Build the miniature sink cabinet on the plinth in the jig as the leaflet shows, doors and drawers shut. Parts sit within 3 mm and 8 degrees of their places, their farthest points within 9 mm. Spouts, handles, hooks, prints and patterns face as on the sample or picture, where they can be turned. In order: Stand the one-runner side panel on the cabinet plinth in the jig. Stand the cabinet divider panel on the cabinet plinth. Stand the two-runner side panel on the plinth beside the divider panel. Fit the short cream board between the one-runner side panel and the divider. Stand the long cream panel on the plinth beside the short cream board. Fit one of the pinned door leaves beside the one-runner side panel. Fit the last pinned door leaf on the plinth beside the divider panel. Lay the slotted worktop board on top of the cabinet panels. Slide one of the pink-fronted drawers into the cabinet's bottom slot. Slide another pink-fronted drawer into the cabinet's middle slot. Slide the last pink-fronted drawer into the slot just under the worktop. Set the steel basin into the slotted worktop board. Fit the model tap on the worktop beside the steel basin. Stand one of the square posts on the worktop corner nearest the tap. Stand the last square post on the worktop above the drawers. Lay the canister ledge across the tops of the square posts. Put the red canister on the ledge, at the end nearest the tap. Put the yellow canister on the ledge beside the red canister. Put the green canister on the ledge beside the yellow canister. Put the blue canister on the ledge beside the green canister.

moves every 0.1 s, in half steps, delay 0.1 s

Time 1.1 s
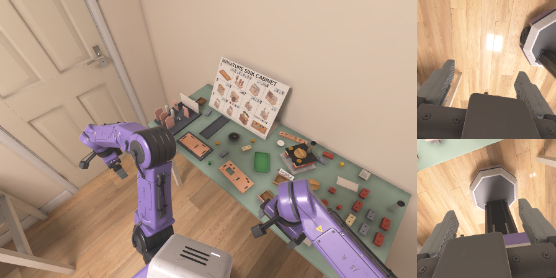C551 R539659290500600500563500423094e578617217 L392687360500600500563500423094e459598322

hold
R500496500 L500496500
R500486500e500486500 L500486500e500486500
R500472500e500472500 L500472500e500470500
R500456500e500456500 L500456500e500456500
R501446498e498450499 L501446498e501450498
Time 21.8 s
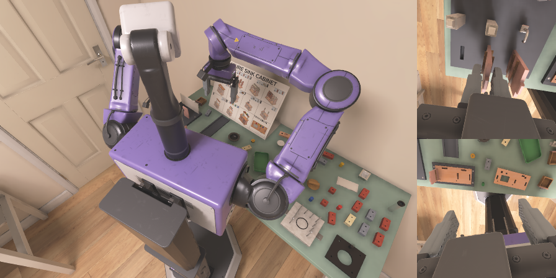C551 R502623396500600500589500455094e567581345 L423701454500600500573500431018e432575408

hold
hold
hold
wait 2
Le489498500
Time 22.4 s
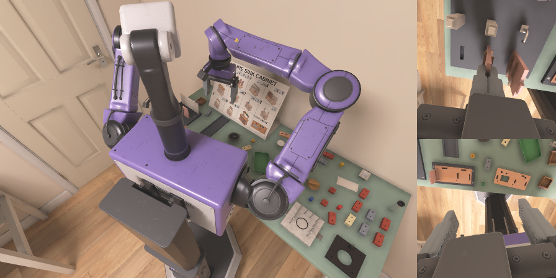C551 R502623396500600500589500455094e567581345 L423700454500600500573500431005e431575408

Le467496501
Le446494503
Le437496503
Le436498502
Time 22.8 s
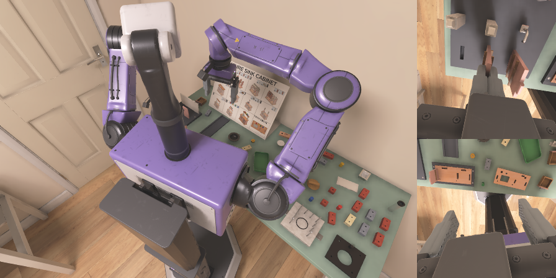C551 R502623396500600500589500455094e567581345 L423700454500600500573500431005e427575409

L500500500e434502502
Le432506501
Le432510501
Le431514498
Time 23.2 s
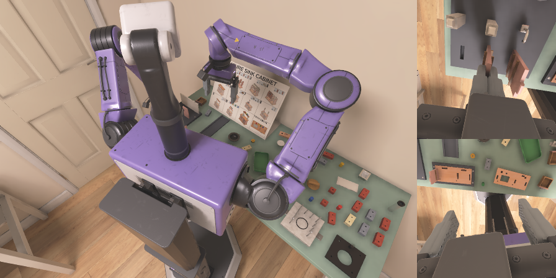C551 R502623396500600500589500455094e567581345 L423700454500600500573500431005e415575409

Le428518499
Le425524498
Le421530496
Le417538494
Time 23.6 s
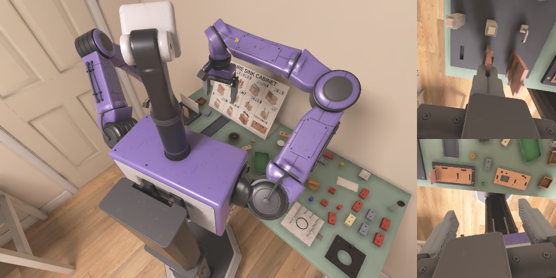C551 R502623396500600500589500455094e567581345 L423700454500600500573500431005e401578409

Le414548493
Le413556490
Le415566489
Le418576488
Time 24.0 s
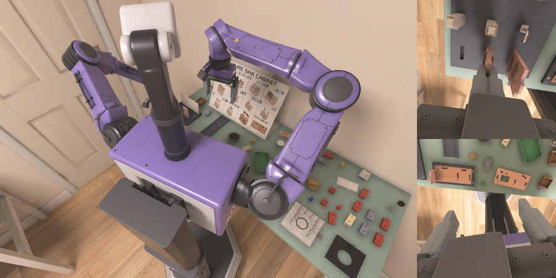C551 R502623396500600500589500455094e567581345 L423701454500600500573500431005e386586408

Le421586485
Le428594484
Le438598482
L500496500e452588481
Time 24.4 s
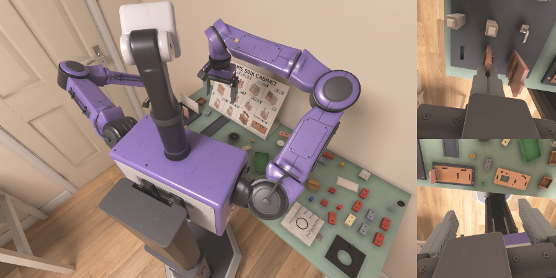C551 R502623396500600500589500455094e567581345 L423700454500600500573500431005e371602405

L500486500e468564484
L500468500e479536484
L501440498e480526480
L507414494e482528481
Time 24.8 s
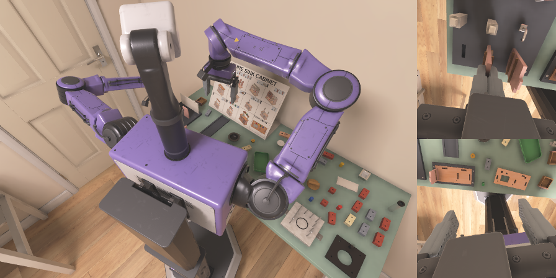C551 R502623396500600500589500455094e567581345 L423697454500600500573500431005e364615402

L515398487e487520485
L525398474
L543412458
L560434443
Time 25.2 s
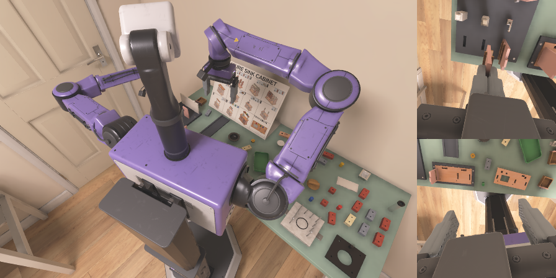C551 R502623396500600500589500455094e567581345 L426679451500600501573500431005e361619399

L574460430
L585482421
L589498417e542430523
L590506415e553434528
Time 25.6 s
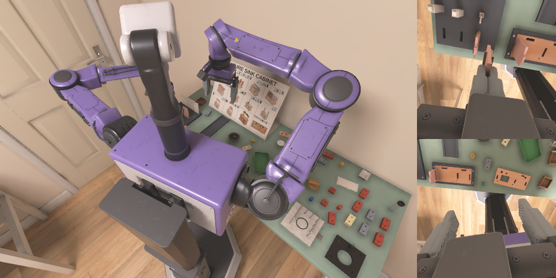C551 R502623396500600500589500455094e567581345 L440672439499600501573501431005e364607401

L590510415e560444533
L590514415e569446537
L589524417e581448540
L585538421e594448539
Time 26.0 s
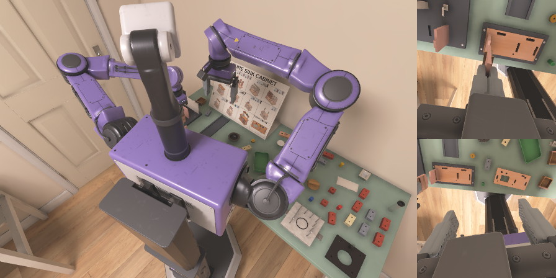C551 R502623396500600500589500455094e567581345 L456674423499600501573501431005e376595406

L574560432e601460540
L559580445e598482541
L539592460e584508541
L524590476e564522539
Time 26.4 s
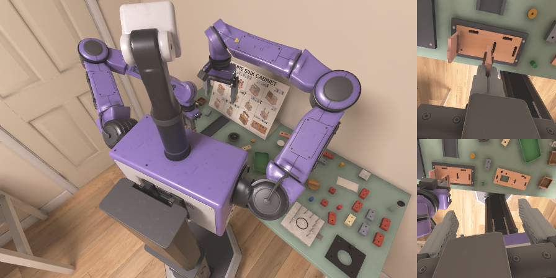C551 R502623396500600500589500455094e567581345 L468685412499600501573501431005e394588414

L510570487
L502548495
hold
hold
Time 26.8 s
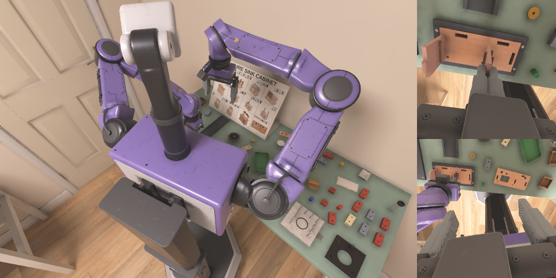C551 R502623396500600500589500455094e567581345 L470697410500600500573500431005e404591419

L501502498
hold
hold
hold
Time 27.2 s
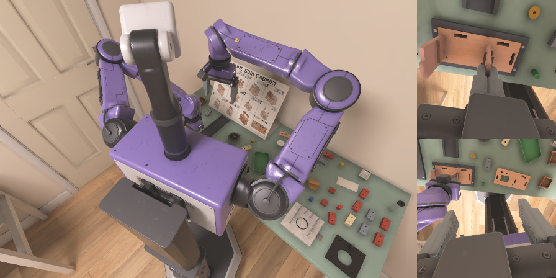C551 R502623396500600500589500455094e567581345 L470697410500600500573500431005e404592420

L500504500
L501508498
L501512498
L500512500
L500514500
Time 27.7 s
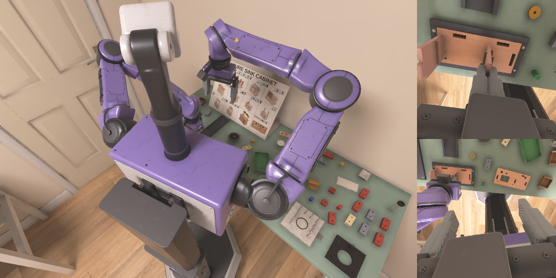C551 R502623396500600500589500455094e567581345 L470699409500600500573500431005e405592420

L500514500
L500516500
L500516500
hold
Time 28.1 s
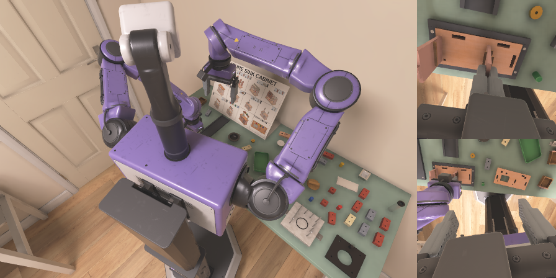C551 R502623396500600500589500455094e567581345 L470700409500600500573500431005e406593421

hold
hold
L497506501
L497502501500500500510
L500500500500500500509
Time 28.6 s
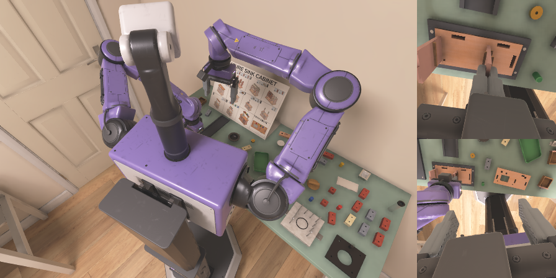C551 R502623396500600500589500455094e567581345 L470700409500600500573500431005e406593421

L500500500
hold
L500496500
L500488500e488500497
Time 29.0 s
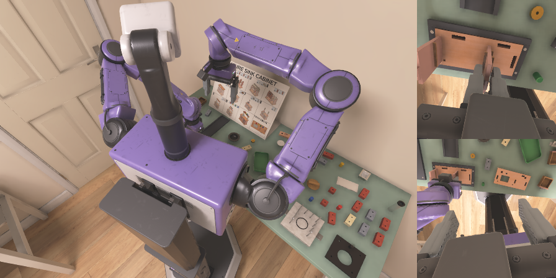C551 R502623396500600500589500455094e567581345 L470701409500600500573500431014e406592421

L500474500
L498456499
L496442505
L485444515
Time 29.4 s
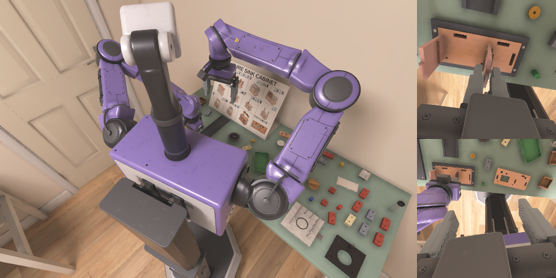C551 R502623396500600500589500455094e567581345 L470696410500600500573500431014e404591419

L470458528e439500480
L446476548e420522478
L428490565e406536474
L416494577e403546466
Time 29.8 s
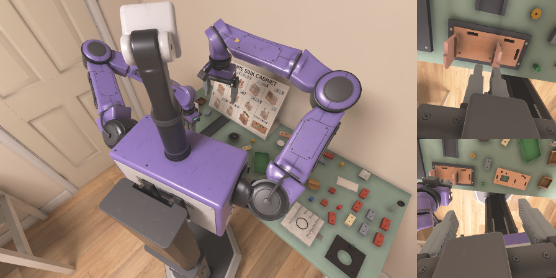C551 R502623396500600500589500455094e567581345 L465688414500600500573500431014e393590415

L413494580e408550462
L412494581e417556461
L414496580501500503504e427556462
L417496579e437556464
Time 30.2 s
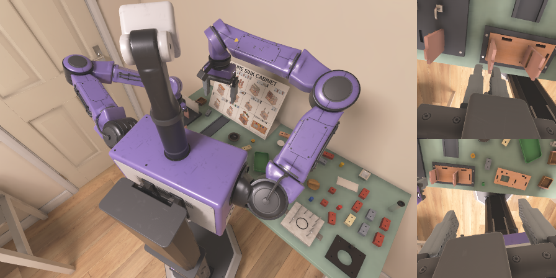C551 R502623396500600500589500455094e567581345 L450687429501600500573499431014e374600408

L421498575
L437510560
L454524541
L475532522
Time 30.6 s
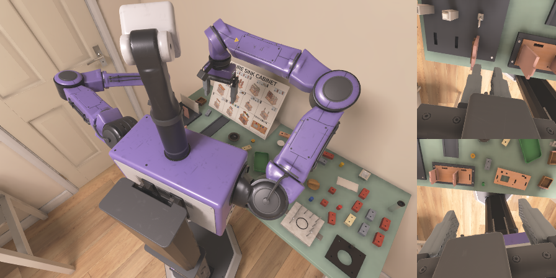C551 R502623396500600500589500455094e567581345 L436687442501600500572499431018e365610402

L489530510
L498520504500500500500
hold
hold
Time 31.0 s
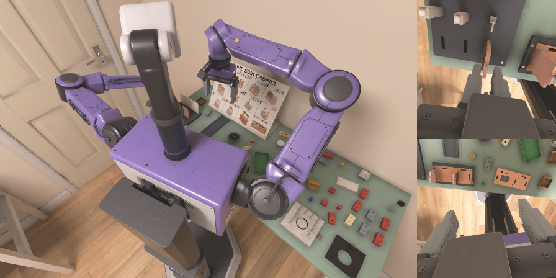C551 R502623396500600500589500455094e567581345 L432692445500600500572500431018e365612403

hold
L498508499
L500516500
L500530500
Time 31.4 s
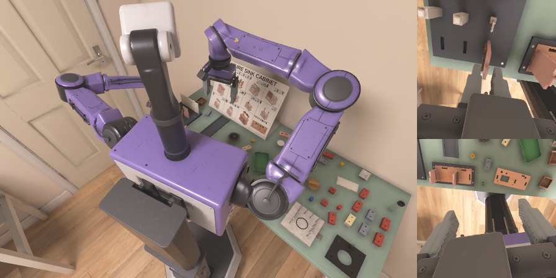C551 R502623396500600500589500455094e567581345 L432693445500600500573500431018e365612403

L500538500
L501536498
L500528500
L500514500
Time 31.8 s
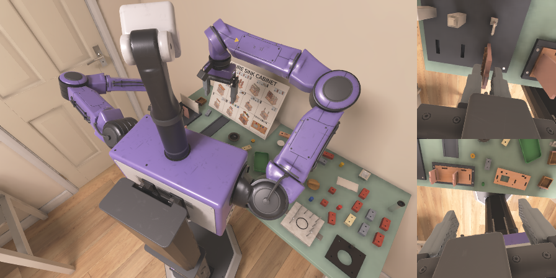C551 R502623396500600500589500455094e567581345 L432699445500600500572500431018e366612405

L500506500
hold
L500500500502498501482
hold
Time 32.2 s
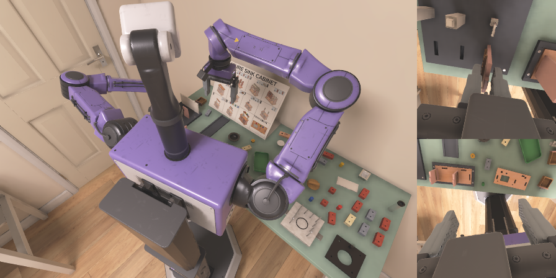C551 R502623396500600500589500455094e567581345 L432701445500600500573500431018e367611405

L501500498500500500500
hold
hold
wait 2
R502500505503500499500
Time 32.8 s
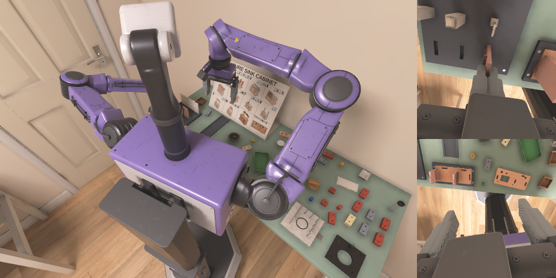C551 R502623396500600500589500455094e567581345 L432701445500600500573500431005e367611405

R504502515509502500500
R508504527515502500500
R511506540522502499500
R513504554530502500500
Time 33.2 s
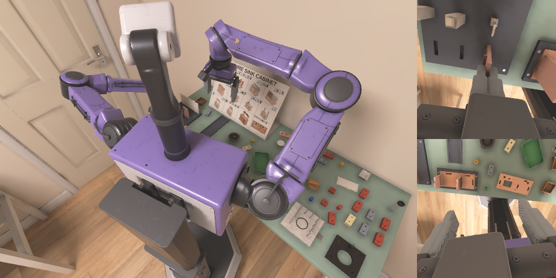C551 R503624399500600506589503454094e568581345 L432701445500600500573500431005e367611405

R516500564538502499500
R516496573543502501500e516504489
R515488581549502502500e516504488
R513480589555500504500e519506487
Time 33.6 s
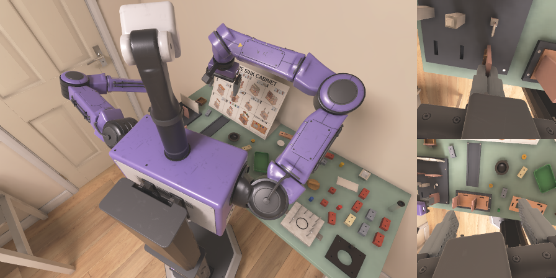C551 R506624412501595530588514455094e570583344 L432701445500600500573500431005e367611405

R510470592559496504500e523510488
R504458589565492507500e525512487
R496448583566486509500e527512483
R488436573569480513500e528514482
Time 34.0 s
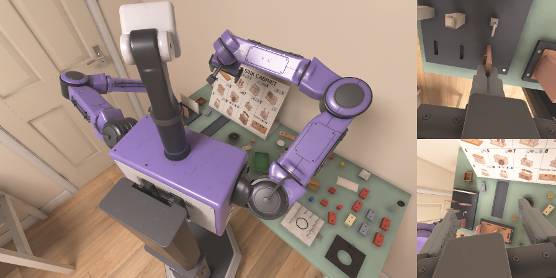C551 R507618428497578563588532466094e574584342 L432701445500600500573500431005e367611405

R476428559569474513500e530516481
R464420541570468515500e530518481 Le496508498
R455418522568460515500e531520479
R452418501565454511500e533520475
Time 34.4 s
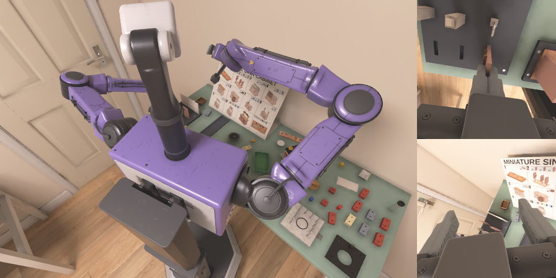C551 R503605439479543588588547498094e579587338 L432701445500600500573500431005e367612405

R456422481560448507500e535522470
R468430464558446502500e538524464
R490442454555446494500e541528457
R515458450551448483500e543532451
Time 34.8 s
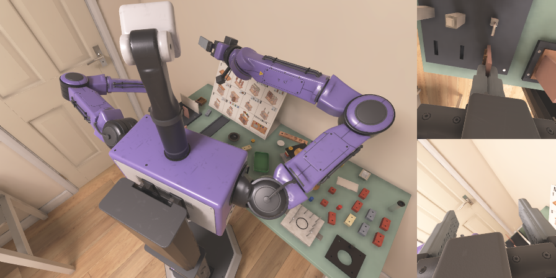C551 R495591435449508586580542543094e585590333 L432701445500600500573500431005e366613405

R546478450547454473500e545536443
R577504455543462462500e544538434
R605536459537470451500e541538426
R632568464528476440500e538542423
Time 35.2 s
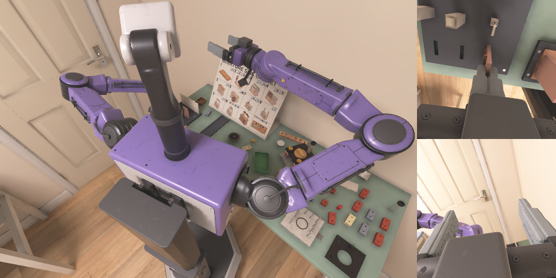C551 R504588427428497569568510572094e592596323 L432701445500600500573500431005e366613405

R653596465518482434500e533544420
R672624462507490429500e526546420
R688646456495494428500e520544419
R698660447484500427500e515544421
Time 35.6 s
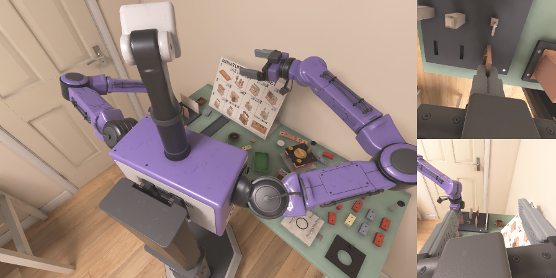C551 R532606419425522562557475578094e599604308 L432701445500600500573500431005e366613405

R704668432472504429500e509542425
R707668416464508432500e505546430
R707664401458510436500
R700654387454512441500
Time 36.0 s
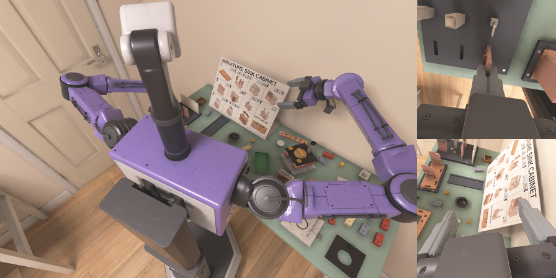C551 R569636406444561556546467582094e601613293 L432701445500600500573500431005e366613405

R689640373452514446500
R672624366451514452500
R654608362451514457500
R636592365453512462500
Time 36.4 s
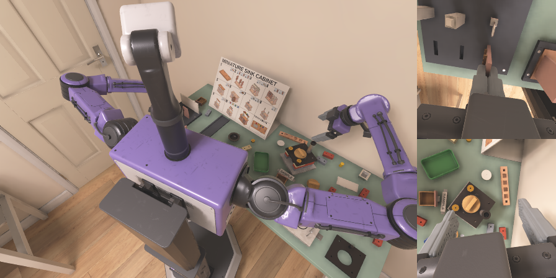C551 R603662383472589537544477587094e599620282 L432701445500600500573500431005e366613405

R615576372457512468500
R595562382461512474500
R578548397466510478500
R560536413470508483500
